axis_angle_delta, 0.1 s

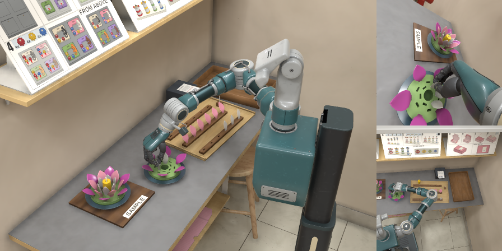R 508 -121 61, -5 -5 -100, 73 68 -7, 0, tips 15 40 123, 24 51 125, 6 52 124, -10 43 56, -22 42 51. Base. Camera -10 1113 1125, 25 -79 -56, -95 -30 0

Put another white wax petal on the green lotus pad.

position: 0.0 0.0 -0.1; rotation: -0.16 -0.98 -0.08 0.1; thumb: 0.1 1.7 -0.7; index: -0.3 -1.0 -0.4; middle: -0.1 -0.8 -0.5; ring: 0.0 0.0 0.0; little: 0.0 0.0 0.0
base: 0.0 0.0 0.0
